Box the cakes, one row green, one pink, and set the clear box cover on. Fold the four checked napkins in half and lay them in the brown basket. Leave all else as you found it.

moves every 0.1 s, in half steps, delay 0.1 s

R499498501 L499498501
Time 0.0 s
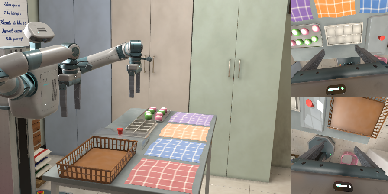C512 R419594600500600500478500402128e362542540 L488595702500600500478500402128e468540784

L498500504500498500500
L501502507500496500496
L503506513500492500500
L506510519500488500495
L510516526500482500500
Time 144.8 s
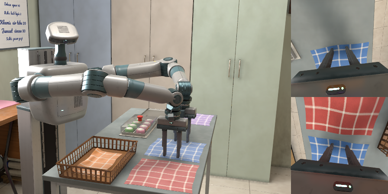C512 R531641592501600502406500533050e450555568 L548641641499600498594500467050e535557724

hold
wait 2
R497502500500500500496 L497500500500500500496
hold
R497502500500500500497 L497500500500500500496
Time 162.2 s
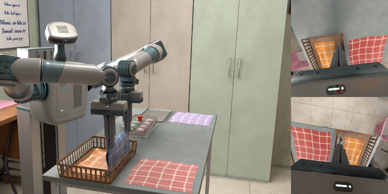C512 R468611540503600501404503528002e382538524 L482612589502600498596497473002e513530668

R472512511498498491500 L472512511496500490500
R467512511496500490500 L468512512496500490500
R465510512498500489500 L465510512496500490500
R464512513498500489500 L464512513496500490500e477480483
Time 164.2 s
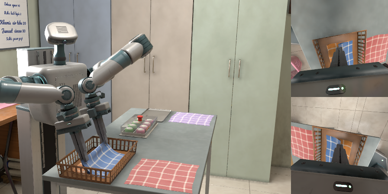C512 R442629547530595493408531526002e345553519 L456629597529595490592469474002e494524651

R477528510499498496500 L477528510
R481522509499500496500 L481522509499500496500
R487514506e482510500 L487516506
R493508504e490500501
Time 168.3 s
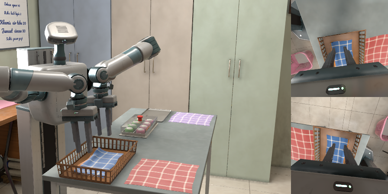C512 R443619547509600500404509527039e356544520 L457619596508600496596491473039e504526660

R559496482500500506504e568486507 L560496484502500506504
R568496480501500507500e577486509 L568496480501500507500
R574496478502500506504e583486512 L575496479501500507503
R579494478502500506500e589492512 L581496477501500507500
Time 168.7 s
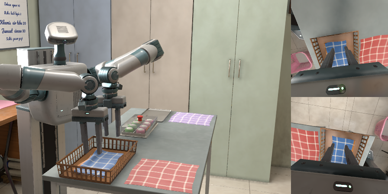C512 R452619544506600500404505528047e366542521 L467619593505600497596495472046e509529663

R582494475502500506500 L585496475501500507503
R582494475500500506500 L585496475
R582496475501500504503 L584496477501500504500
R579496478500500503500 L579496478
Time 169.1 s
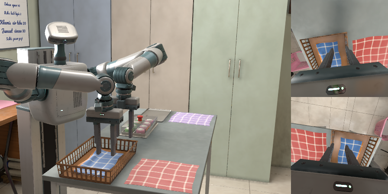C512 R465618539502600502404501528050e379540523 L480618589501600498596499472049e513534666

R573498480 L573498480500500503500
R571498480499500501500 L571500480
R568500480 L568500480
R568504480 L568504480
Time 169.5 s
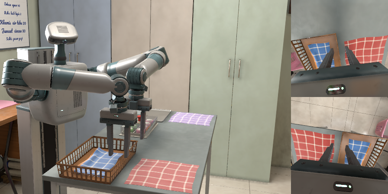C512 R477618536500600503404499528050e391541526 L492618585499600499596501472049e516538667

R571508480e571514526 L571508480
R572512479e573516529 L572512479
R574514478 L575514479
R572516479 L575518479
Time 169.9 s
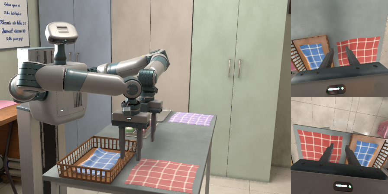C512 R489620532500600503404499528050e402543529 L503620581499600498596501472049e517542667

R572520479 L573520480
R571522480 L571524480
R566524481 L566524481
R562526482 L562526482
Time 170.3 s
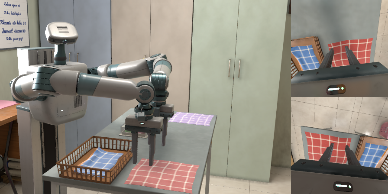C512 R500623528500600503404499528050e414548534 L515623578498600499596501472049e517547664

R556526485 L558526484
R548526487 L550526487
R540526491 L542526490
R529526493 L529528493
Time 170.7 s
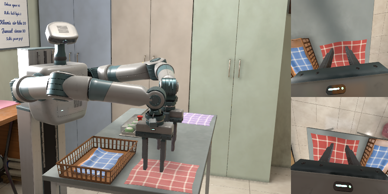C512 R509628525500600503404499528050e424553540 L524628575499600499596501472049e516552661

R520526496 L520526496
R511526498 L511528498
R504528502 L506528500
R501530501 L501530501
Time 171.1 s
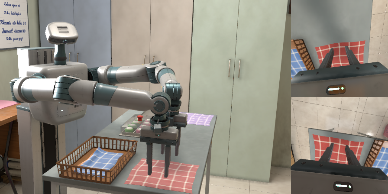C512 R513632524500600502404499528050e429557543 L527632574499600498596501472049e516555659

R499532501 L500530503e498518491
R499530501 L499530501
R497528503 L499528501
R497522503 L499522501
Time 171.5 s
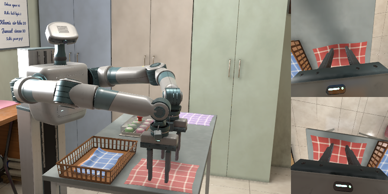C512 R513638524500600502404499528050e430560543 L527637574499600498596500472049e516558659

R497518503 L500518503
R500512503 L498514504
R500510503 L498512504
R500508503 L498508504
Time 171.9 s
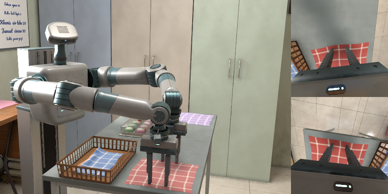C512 R513641524500600502404500528050e430562543 L527641574499600498596500472049e516560659

R497506503 L500506503
hold
L499502501
hold
hold
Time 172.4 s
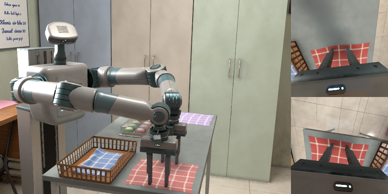C512 R513641524501600502404500528050e430563543 L527641574499600498596500472049e516560659

R497504503500502500496 L499502501500500500496
hold
R497504503501500501497 L499502501500500500497
L499502501500500500490
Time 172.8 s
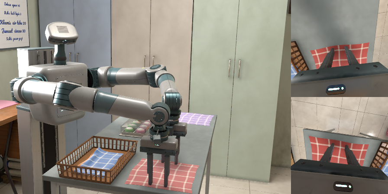C512 R513641524501600502404500528044e430563543 L527641574499600498596500472044e516560659

hold
R497504503500500500500 L500502503500500500509
hold
hold
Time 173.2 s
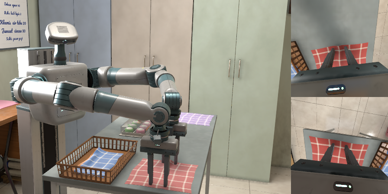C512 R513641524501600502404500528044e430563543 L527641574500600498596500472045e516560659

hold
R497504503501500501496 L499502501500500500496
hold
L499502501500500500497
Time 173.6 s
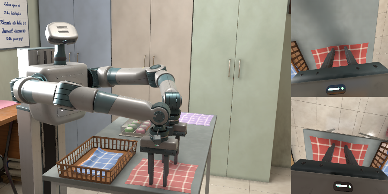C512 R513641524501600502404500528040e430563543 L527641574500600498596500472041e516560659

hold
R497504503500500500496 L499502501500500500496
hold
R497504503500500500497
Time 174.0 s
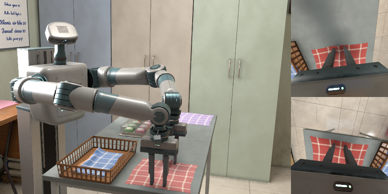C512 R513641524501600502404500528036e430563543 L527641574500600499596500472035e516560658

hold
R497504503501500501496 L500502503499500501496
hold
L500502503500500500497
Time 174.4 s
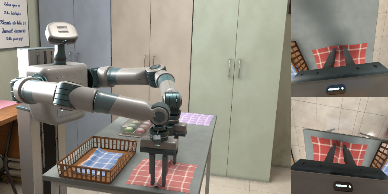C512 R513641524501600502404500528030e430563543 L527641574499600498596500472031e516560658

hold
R497504503500500500496 L497502503500500500496
hold
R497504503500500500497
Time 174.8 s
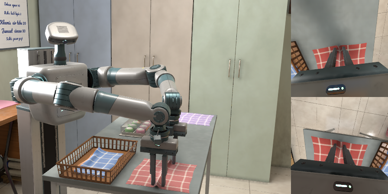C512 R513641524501600502404500528026e430563543 L527641574500600498596500472025e516560658

hold
R497504503500500500496 L499502501500500500496
hold
L499502501500500500497
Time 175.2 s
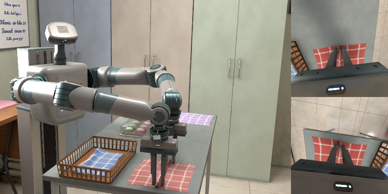C512 R513641524501600502404500528020e430563543 L527641574500600498596500472021e516560659

hold
R497504503501500501496 L499502501500500500496
hold
R497504503501500501497
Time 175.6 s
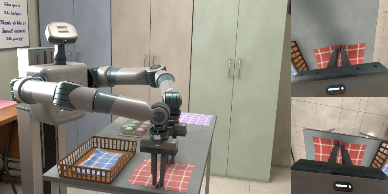C512 R513641524501600502404500528017e430563543 L527641574500600498596500472015e516560659

hold
hold
R497504503500500500496 L500502503500500500496
hold
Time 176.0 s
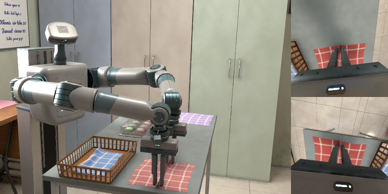C512 R513641524501600502404500528010e430563543 L527641574500600498596500472011e516560658

L500502503500500500497
hold
R497504503500500500497 L499502501500500500497
hold
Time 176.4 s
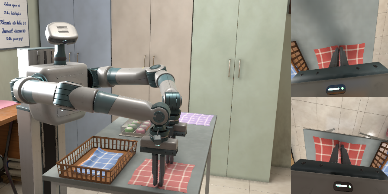C512 R513641524501600502404500528005e430563543 L527641574500600499596500472002e516560658

R497504503500500500497
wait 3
R497502503 L497498503
R497498503501500501505 L497494503
R497490503 L499486501
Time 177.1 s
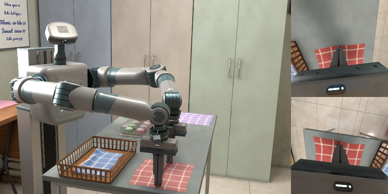C512 R513641524501600502404500528002e430563543 L527641574500600499596500472002e516560658

R497480503 L499478501
R497468503 L500468503
R497458503 L498460504
R497452503 L498454504
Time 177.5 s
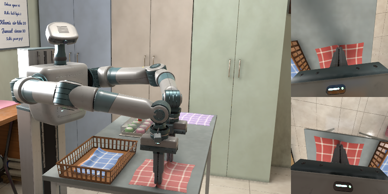C512 R513639524500600503404500528002e430562543 L527638574500600499596500472002e516559659

R499450501 L499450501
R499446501 L499446501
R500444503 L500444503
R498440504 L498442504
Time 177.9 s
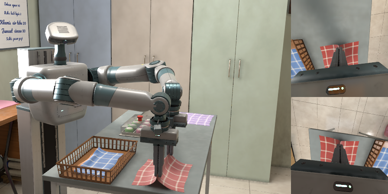C512 R513631524500600503404500528002e429558543 L527631574500600499596500472002e515555659

R498440504e510472518 L498440504
R497440503 L500440503
R497440503 L499440501
R497442503 L499442501
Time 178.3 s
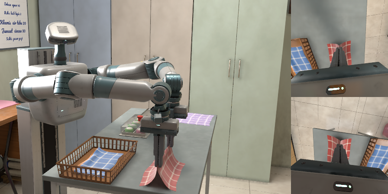C512 R513622524500600503404500528002e430553545 L528622574500600498596500472002e515550659

R498446504 L499446501
R498450504 L497452503
R498454504 L497456503
R496458504 L496458504
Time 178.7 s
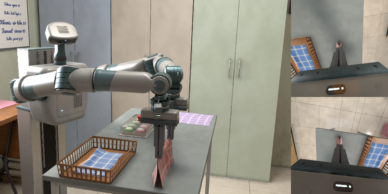C512 R513614524500600503404500528002e430549546 L527613574500600499596500472002e513546659

R493460504 L494460505
R488462505 L490462506
R483462507 L485462508
R477462510 L478462509
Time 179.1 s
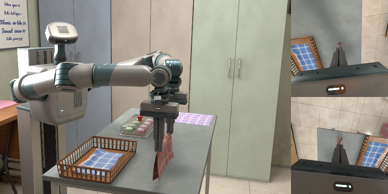C512 R512608525500600503404500528002e430546547 L527607574500600499596500472002e512543659

R472462511 L472462511
R468462512 L467462514
R465464515 L465464515
R462464515 L464464516e496474511
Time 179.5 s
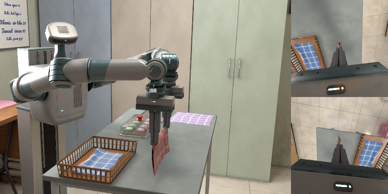C512 R508602526500600502404500528002e425542545 L522602575500600499596500472002e512539661

R459468517 L461468516e495474510
R458470516 L459470517
R458472516 L459472517
R459476517 L459476517
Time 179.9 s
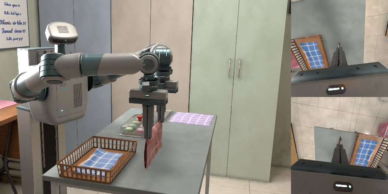C512 R502597528501600502404500528002e418537541 L516597577500600498596500472002e511534663

R459478517 L459480517
R459484517 L459484517
R461488516 L461488516
R462492515 L462492515
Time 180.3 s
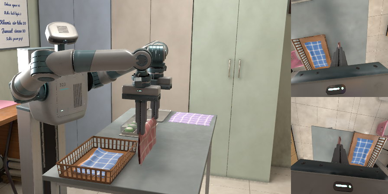C512 R496594530501600502404500528002e411534538 L510594580500600498596500472002e511531666

R462496515e471490488 L464496516
R462498515 L461498516
R461498516 L461500516
R458498519 L456500517
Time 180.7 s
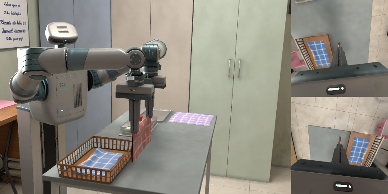C512 R490594532501600502404500528002e405532535 L504593582500600499596500472002e512529668

R455500519 L456500517
R455500519 L455500519
R455500519 L455500519
R456500517 L455500519
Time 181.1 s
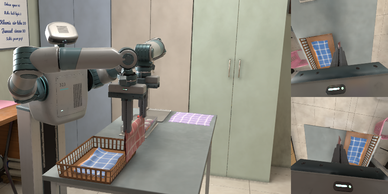C512 R483594534501600502404500528002e398531533 L498594584500600499596500472002e512528669

R456502517 L455500519
R459502517 L458502519
R461500516 L461502516500498503500
R464500516 L464502516
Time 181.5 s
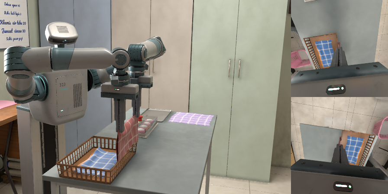C512 R476595537501600502404500528002e392531530 L491594586500600498596500472002e511526670

R467500514 L468500515
R471500512 L472500514
R475500511 L475500511
R481498509 L481500509500500500500e496494498
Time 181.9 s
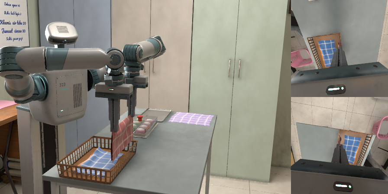C512 R471595539501600503404500528002e387531528 L486595588499600499596501473002e511525671

R488498508 L487500506
R494498505
hold
hold
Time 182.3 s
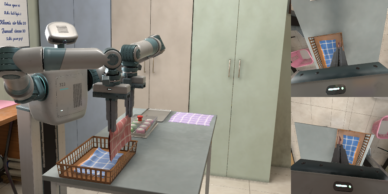C512 R470595539500600503404500528002e385531528 L484595589499600499596501473002e511524671

hold
hold
hold
hold
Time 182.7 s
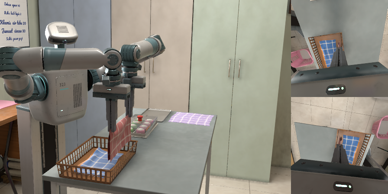C512 R470595539500600503404500528002e385531528 L484595589499600499596501473002e511524671

hold
hold
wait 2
R498502504 L498502504
R500508503 L500508503
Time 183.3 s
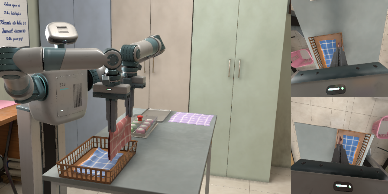C512 R470595539500600503404500528002e385531528 L484595589499600499596501473002e511524671

R500516503 L500518503
R500524503e507508499 L501526501
R501532501 L501534501
R501538501 L503538503
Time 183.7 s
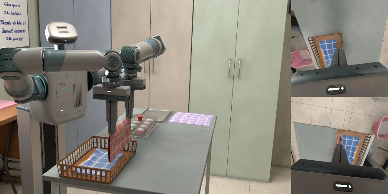C512 R470598539500600503404499528002e385532527 L484597589499600499596501473002e511525670

R501542501 L501542504
R501542501 L501542504
R500538503 L500540503
R500534503499498499500 L500534503
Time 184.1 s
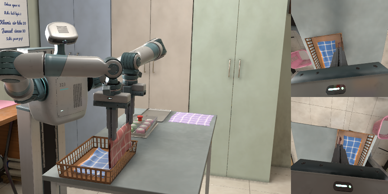C512 R470604539500600503404499528002e385535527 L484604589499600499596501473002e513528670

R498528504 L498528504499500499500
R496524504 L496524504
R491520505499500496500 L491520505499500496500
R487518506498500494500 L488518505498500494500
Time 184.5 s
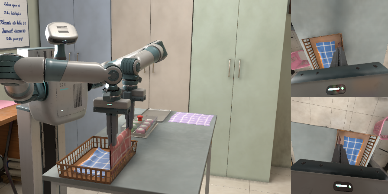C512 R470609539501600502404500527002e385537526 L484609589500600498596500473002e514531669

R484516506498500494500 L484516506496500493500
R483514507499500493500 L483514507496500493500
R478512509498500491500 L480512510498500491500
R475512511498500491500 L475512511498500491500
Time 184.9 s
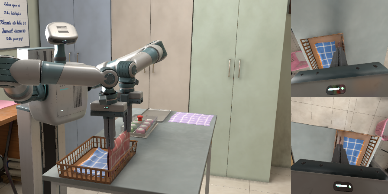C512 R468612540504600501404503527002e382539524 L482612589503600497596496473002e513531669

R470510511496500490500e459506490 L470510511498500489500
R465510512496500490500e452502491 L465510512498500489500
R464510513497500487500e448508490 L462510512497500487500
R462510512497500487500 L461512513495500488500
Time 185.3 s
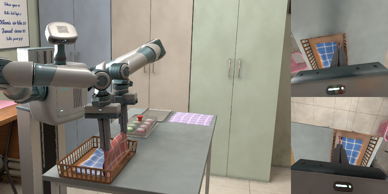C512 R463615541509600500404509527002e375540522 L478614591509600496596491473002e511529667

R464512513498500489500 L464514513495500488500e474480480
R464514513498500489500 L464516513496500490500
R464518513498500489500 L465518512496500490500
R464520513496500490500 L464520513498500489500
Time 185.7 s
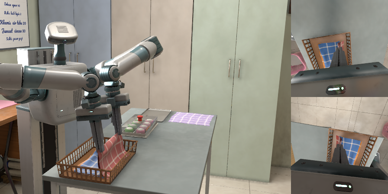C512 R458617543516599498405516527002e366542521 L472617592515599494595484473002e507525664

R465522512496500490500 L464522513498500489500
R465524512496500490500 L465524512498500489500
R465524512496500490500 L467526514496500490500
R468524512498500491500 L468526512498500491500
